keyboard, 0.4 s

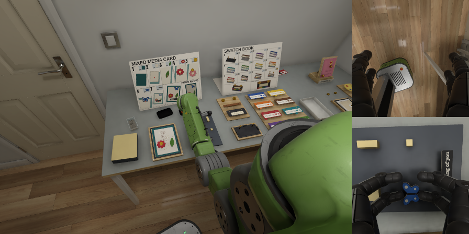R 135 759 519, 33 94 6, 17 0 -99, 22, tips 18 -19 130, 18 18 130, -18 21 131, -18 -20 131. L -604 601 -13, -7 100 6, -9 -6 99, 126, tips 18 74 147, 18 -74 147, -18 -74 147, -18 74 147. Base. Head -27 51. Camera 1586, 0 78 63, 100 0 0

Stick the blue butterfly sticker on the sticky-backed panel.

R> d1 r4 x4 thumb 0 -1 -1 index 0 -4 -2 middle 0 -3 -1 ring 0 2 -1
